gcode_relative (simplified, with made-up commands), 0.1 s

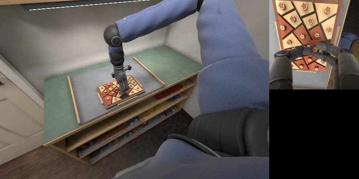R 620 -234 905, 5 -4 -100, -100 -1 -5, 5, tips 0 -15 158, 15 14 160, -15 11 159. Base. Camera 125 -47 1433, 59 -35 -73, -51 -86 0

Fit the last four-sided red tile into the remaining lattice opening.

G91 G1 X-11.1 Y2.1 Z-3.3 A-0.1 B0.0 C0.8 S2.9
